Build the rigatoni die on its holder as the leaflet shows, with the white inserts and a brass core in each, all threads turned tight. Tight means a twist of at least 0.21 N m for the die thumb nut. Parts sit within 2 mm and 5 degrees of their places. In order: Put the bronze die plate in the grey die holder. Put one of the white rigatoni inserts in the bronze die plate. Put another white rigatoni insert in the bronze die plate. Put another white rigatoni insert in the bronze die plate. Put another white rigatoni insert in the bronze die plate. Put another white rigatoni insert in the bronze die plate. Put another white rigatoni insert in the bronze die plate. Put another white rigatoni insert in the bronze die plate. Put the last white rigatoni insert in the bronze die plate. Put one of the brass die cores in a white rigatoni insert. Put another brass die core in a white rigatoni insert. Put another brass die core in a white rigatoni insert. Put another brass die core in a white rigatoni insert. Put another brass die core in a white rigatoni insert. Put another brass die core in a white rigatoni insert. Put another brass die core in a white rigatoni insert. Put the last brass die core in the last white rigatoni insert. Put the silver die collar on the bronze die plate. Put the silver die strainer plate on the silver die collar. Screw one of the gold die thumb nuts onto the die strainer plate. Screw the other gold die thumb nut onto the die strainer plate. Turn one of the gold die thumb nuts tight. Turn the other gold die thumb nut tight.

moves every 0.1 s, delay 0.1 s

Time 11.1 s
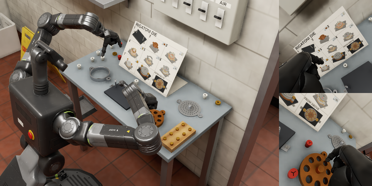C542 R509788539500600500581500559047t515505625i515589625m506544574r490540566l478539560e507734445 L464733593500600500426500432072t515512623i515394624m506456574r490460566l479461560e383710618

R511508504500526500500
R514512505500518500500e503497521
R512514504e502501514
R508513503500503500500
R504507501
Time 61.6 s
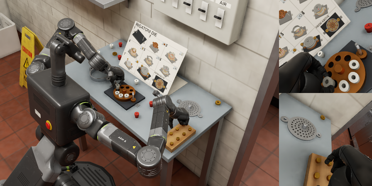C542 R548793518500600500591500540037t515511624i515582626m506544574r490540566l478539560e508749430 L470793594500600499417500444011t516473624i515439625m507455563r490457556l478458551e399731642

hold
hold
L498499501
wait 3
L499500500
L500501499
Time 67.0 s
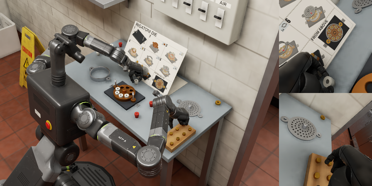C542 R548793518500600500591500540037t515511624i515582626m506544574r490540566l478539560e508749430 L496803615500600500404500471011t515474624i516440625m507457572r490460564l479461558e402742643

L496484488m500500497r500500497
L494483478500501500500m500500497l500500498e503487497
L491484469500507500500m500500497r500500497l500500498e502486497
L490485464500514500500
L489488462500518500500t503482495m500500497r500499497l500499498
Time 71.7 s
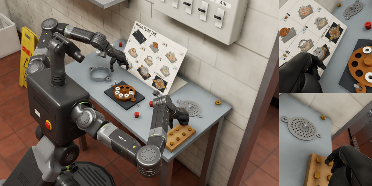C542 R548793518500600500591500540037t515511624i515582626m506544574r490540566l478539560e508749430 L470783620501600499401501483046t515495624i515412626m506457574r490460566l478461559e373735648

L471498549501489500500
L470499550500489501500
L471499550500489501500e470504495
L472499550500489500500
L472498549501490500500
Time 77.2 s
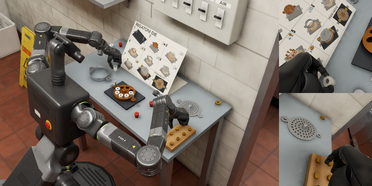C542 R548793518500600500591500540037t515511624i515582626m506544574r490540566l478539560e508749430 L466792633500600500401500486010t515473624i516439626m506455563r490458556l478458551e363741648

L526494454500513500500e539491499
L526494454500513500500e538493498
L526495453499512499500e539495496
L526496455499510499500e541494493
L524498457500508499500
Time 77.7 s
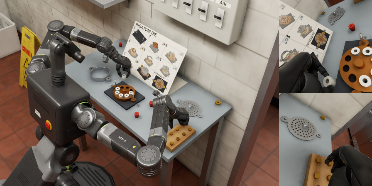C542 R548793518500600500591500540037t515511624i515582626m506544574r490540566l478539560e508749430 L480790609500600500400500509010t515473624i516439626m506455563r489458556l478458551e383737647

L520500464500505500500
L516502470500503500500
L510505481
L505507490
L501505496
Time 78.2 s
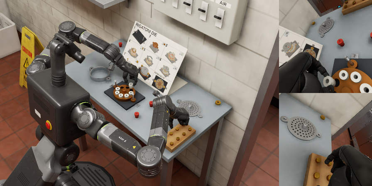C542 R548793518500600500591500540037t515511624i515582626m506544574r490540566l478539560e508749430 L489792593500600500401500516010t515473624i516439626m506455563r489458556l478458551e400737643

hold
hold
hold
L499499500
hold
L499499501
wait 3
L498503500
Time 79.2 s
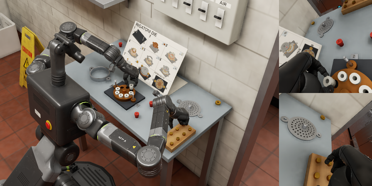C542 R548793518500600500591500540037t515511624i515582626m506544574r490540566l478539560e508749430 L489793593500600500401500516010t515473624i516439626m506455563r489458556l478458551e401737643

L497506500
L497508500
L498509500
L499509500
L499509500e503502499
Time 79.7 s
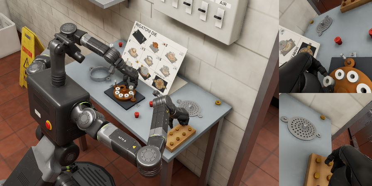C542 R548793518500600500591500540037t515511624i515582626m506544574r490540566l478539560e508749430 L489797593500600500401500516010t515472624i516439626m506455563r489458556l478458551e401740643

L499505500
hold
hold
Lt500491498i501509497
L498498500t500501500i500501500
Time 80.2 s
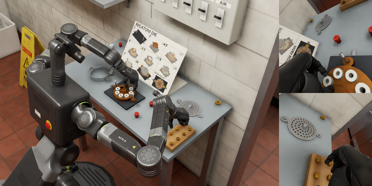C542 R548793518500600500591500540037t515511624i515582626m506544574r490540566l478539560e508749430 L489799593500600500401500516011t515473624i516439626m506455563r489458556l478458551e401740643

Li500499500
L499496500t500501500i500499500
L499490500t500502500i500498500
L498483501t500503500i500498500
L496481504t500508500i500490500m500501504r500500503l500501503
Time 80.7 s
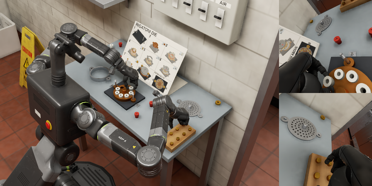C542 R548793518500600500591500540037t515511624i515582626m506544574r490540566l478539560e508749430 L489796593500600500401500516015t515475624i515436626m506455563r489458556l478458551e401739643

L494483508t500512500i500486499r500501504
L490486515500499500500t500515500i500482499m500501508r500502507l501502506
L485488522500498500500t500515500i500484500m500500506l501501503
L480491531500496500500t500509500m500500506r500500504l500500503e469498508
L476494537500494500500t500504500r500500502l500500502e464500508
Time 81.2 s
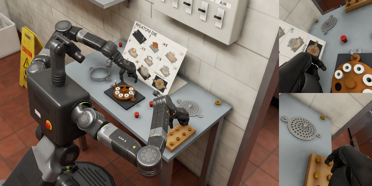C542 R548793518500600501591500540037t515511624i515582626m506544574r490540566l478539560e508749430 L484789601500600500401500514043t515493625i515415626m506456571r490460563l478460556e394736645

L472496543500491500500m500500502r500500502e459501507
L471498546500489500500m500500501e458502505
L472498545500489500500r500500502l501500501
L475500543500489500500
L478500543500488500500
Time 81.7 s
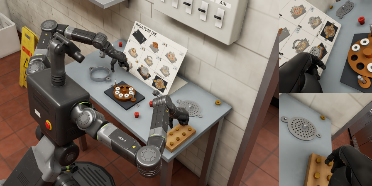C542 R548793518500600501591500540037t515511624i515582626m506544574r490540566l478539560e508749430 L471788623501600500400501497046t515495625i515412626m506457574r490460566l478460559e374737648

L480500544500487500500l500501501
L481499546500487500500
L482499546500487501500e481502498
L484499548500487501500e485501498
L486499548500487500500e488500498
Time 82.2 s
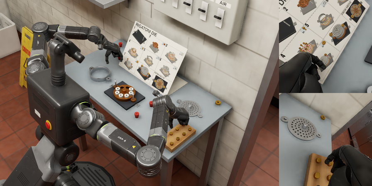C542 R548793518500600500591500540037t515511624i515582626m506544574r490540566l478539560e508749430 L462788647500600499404500474046t515495625i515412626m506457574r490460566l478461560e360740648

L487499550500486500500
L489499551501486500500
L491499552501486500500
L492499554500487500500
L492499555500487500500
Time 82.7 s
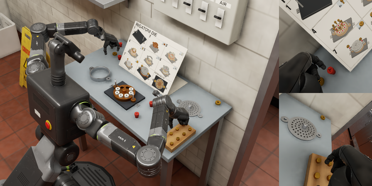C542 R548793518500600500591500540037t515511624i515582626m506544574r490540566l478539560e508749430 L457788674500600499413500451046t515495625i515412626m506457574r490460566l478461560e357741647

L493500554501488500500e513500502
L493501553501490500500e516500502
L494502552501492500500e520501502
L494504543501495500500
L495506534501497500500
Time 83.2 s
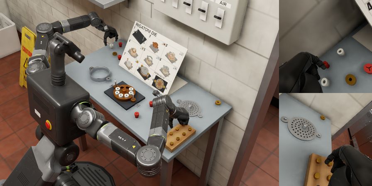C542 R548793518500600500591499540037t515511624i515582626m506544574r490540566l478539560e508749430 L454790702500600499423499436046t515495625i515412626m506457574r490460566l478461560e365742649

L497508522
L499509513
L499506506
hold
hold
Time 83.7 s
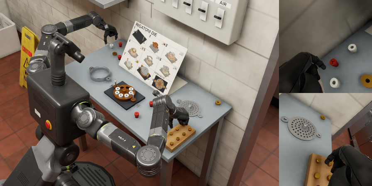C542 R547793518500600500591500540037t515511624i515582626m506544574r490540566l478539560e508749430 L453794711500600499424500435046t515495625i515412626m506457574r490460566l478461560e371745649

hold
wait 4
L500506499t500496500i500503500
L501513500t500490500i500509500
L501517501t500489500i500510500
L500516501t500490500i500510500
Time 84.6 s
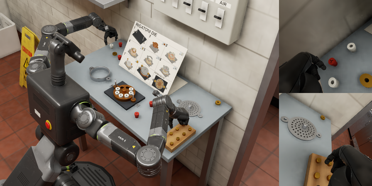C542 R547793518500600500591500540037t515511624i515582626m506544574r490540566l478539560e508749430 L453797711500600499424500435037t515489625i515418626m506457574r490460566l478461560e372747649

L500514499t500491500i500511500
L500508499501499499500t500491500i500513500
L499503499t500491500i500514500
L499500499500500500500t500489500i500508500
L499499500t500489499i500507499
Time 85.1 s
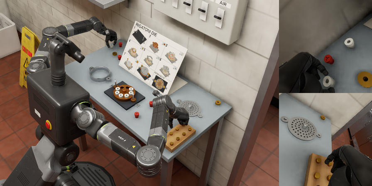C542 R548793518500600500591500540037t515511624i515582626m506544574r490540566l478539560e508749430 L453803711501600500425501434016t515477625i515434626m506457574r490460566l478461560e372749649

Lt500497499i501506498r500500499
Lt501493497i502514495m500500498r500500497l501499498
Lt501487495i503519493m500500497
Lt502483495m500500497r500500497l501499497
L500497499t502482495i503516495m500500497r500500497
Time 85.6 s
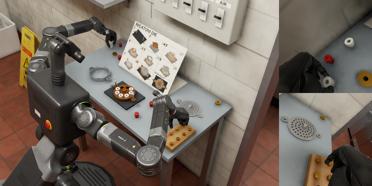C542 R548793518500600500591500540037t515511624i515582626m506544574r490540566l478539560e508749430 L453803711500600500425500434011t515474624i516440625m506456572r490460564l479460558e372749649

L499492499m500500497l501500498
L499485498m500500497r500500497l500500498
L499481496m500500497l500500498e497489499
L500480492
L500481487m500500497r500499497l500499498
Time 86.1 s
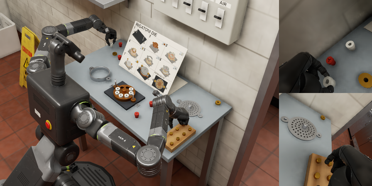C542 R548793518500600500591500540037t515511624i515582626m506544574r490540566l478539560e508749430 L453798710500600500425500434010t515473624i517440626m506456568r490460560l479460555e371747649

L500483482
L501487477m500500497l500499498
L502489471500501500500
L501492466m500499498r500499498l500499498
L502493461500501500500
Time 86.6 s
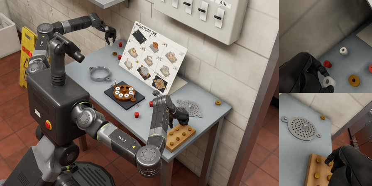C542 R547793518500600500591500540037t515511624i515582626m506544574r490540566l478539560e508749430 L454791700501600500424500435010t515473624i517440626m507456564r490459558l478459552e365742649

L502496455500502500500
L503497450e487493497
L504498446499502500500
L505498445499502500500
L507500445499502500500
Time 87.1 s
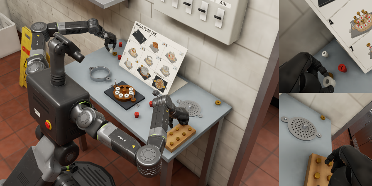C542 R547792518500600500591499540037t515511624i515582626m506544574r490540566l478539560e508748430 L455789677501600501423501437011t515473624i517440626m507455563r490458556l478458551e358740647

L508499446500503500500
L510499447t503483496r500499500
L512499447499502501500e517493502
L514499449499502501500e521490502
L515498452500503500500e525491501
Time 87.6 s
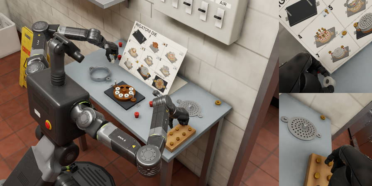C542 R548793518500600500591500540037t515511624i515582626m506544574r490540566l478539560e508748430 L460789648501600500420501439011t516473624i517440626m507455563r490457556l478458551e362738648

L517499454e530490500
L519499455499502500500
L521499455499502500500
L523499454
L525500455500502500500e547492491
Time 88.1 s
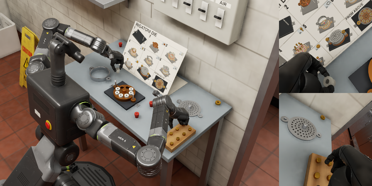C542 R548793518500600500591500540037t515511624i515582626m506544574r490540566l478539560e508749430 L470789624501600500418500443011t516473624i517440626m507455563r490457556l478458551e379734647

L525502455e548493488
L523504460e545495486
L518506467
L512507478
L506508488
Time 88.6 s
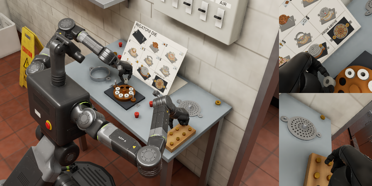C542 R548793518500600500591500540037t515511624i515582626m506544574r490540566l478539560e508749430 L482791602500600500417500444011t516473624i517440626m507455563r490457556l478458551e402731641

L501505495
hold
hold
L499499500
hold
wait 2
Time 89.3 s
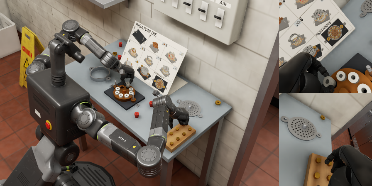C542 R548793518500600500591500540037t515511624i515582626m506544574r490540566l478539560e508749430 L484793599500600500417500444011t516473624i517440626m507455563r490457556l478458551e406733640

L498499501
hold
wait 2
L498503500
L498506501
L498508501
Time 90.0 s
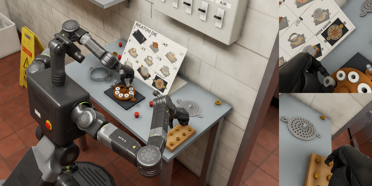C542 R548793518500600500591500540037t515511624i515582626m506544574r490540566l478539560e508749430 L484794599500600500417500444011t516473624i517440626m507455563r490457556l478458551e405733640

L499508500
L499508500
L499507500
L498504500
hold
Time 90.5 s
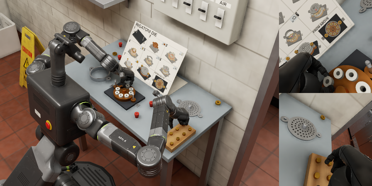C542 R548793518500600500591500540037t515511624i515582626m506544574r490540566l478539560e508749430 L484799599500600500417500444011t516473624i517440626m507455563r490457556l478458551e406736640

L499500500
hold
hold
L499499500t501492498i501509497
Lt500499500i500501500
L499498500t500501500i500499500
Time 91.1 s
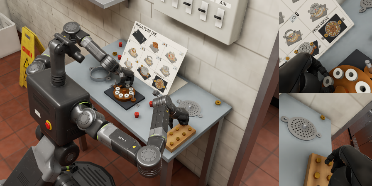C542 R548793518500600500591500540037t515511624i515582626m506544574r490540566l478539560e508749430 L484799599500600500417500444011t516473624i516440626m507455563r490457556l478458551e406736640

L498496500t500501500i500498500
L498489500t500502500i500498500
L498482500t500502500i500498500e498488498
L498478502t500507500i500490500m500501504r500500503l501501503e495486499
L496478506t499512500i499485500r500501504l500501503e492488500
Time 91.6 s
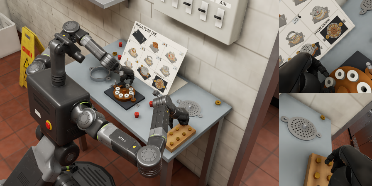C542 R548793518500600500591500540037t515511624i515582626m506544574r490540566l478539560e508749430 L483795599500600500417500444015t516476625i516437626m507455563r490457556l478458551e405734640

L493480511t499516500i499482500m500500506r500502507l501502506
L491483515t499516499i499483499m500500506l500501504
L488486519t500509499m500500506r500499503l500500503
L486488524t500503500m500501505r500500502l500500502
L483490530500499500500r500500502
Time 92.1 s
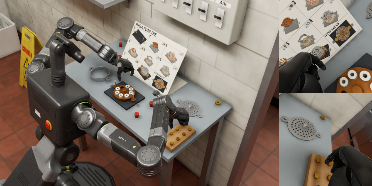C542 R548793518500600500591500540037t515511624i515582626m506544574r490540566l478539560e508748430 L480786606500600500417500444045t515495624i515413625m507456571r490459563l478460557e397730642

L481493534r500501503e466500508
L479495538500499500500r500501501l500500501
L476497542500498500500r500501501
L474499546500498500500
L474499548500498500500l501501501
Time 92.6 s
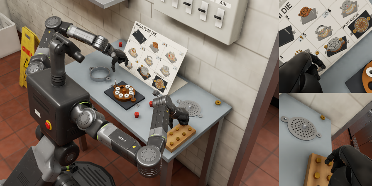C542 R548793518500600501591500540037t515511624i515582626m506544574r490540566l478539560e508749430 L471783624500600500418500442046t515495625i515411625m507457574r490460566l478460559e379731647

L476499546500498500500e463508501
L479499542e470506499
L483499538501498500500e476506499
L486499536e481506499
L489499534500498500500e487506499
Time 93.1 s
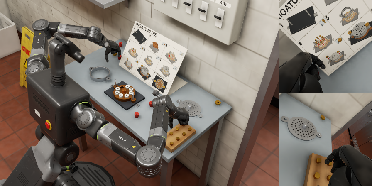C542 R548793518500600500591500540037t515511624i515582626m506544574r490540566l478539560e508749430 L460783647500600500420500440046t515495625i515411625m507457574r490460566l479461560e362736647

L491499533e491503499
L494499532
L496500531501499500500
L499498530501498500500
L502499529
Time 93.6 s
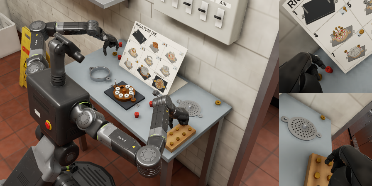C542 R547793518500600500591500540037t515511624i515582626m506544574r490540566l478539560e508749430 L456783665500600500421500438046t515495625i515411625m507457574r490460566l479461560e358738647

L505499528500499500500
L508499527
L511499525500499499500
L515499524
L520498524501499500500e527496501
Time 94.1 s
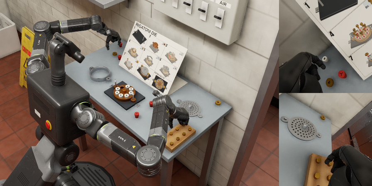C542 R548793518500600500591500540037t515511624i515582626m506544574r490540566l478539560e508749430 L460783679500600499423500437046t515495625i515411625m507457574r490460566l479461560e364739648

L523499525501498500500
L527500527
L529504527
L526506524
L522508521501499500500
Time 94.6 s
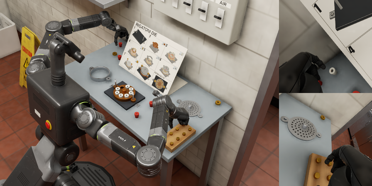C542 R548793518500600500591500540037t515511624i515582626m506544574r490540566l478539560e508749430 L475784694500600499424500435046t515495625i515411625m507457574r490460566l479461560e386740647

L517510517
L513513512
L507515507
L503514504
L500509502
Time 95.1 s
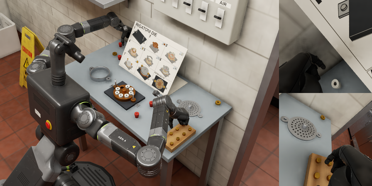C542 R548793518500600500591500540037t515511624i515582626m506544574r490540566l478539560e508749430 L482791701500600500424500435046t515495625i515411625m507457574r490460566l479461560e396745645

hold
hold
L499498500
hold
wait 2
L498507501t500499500i500504500
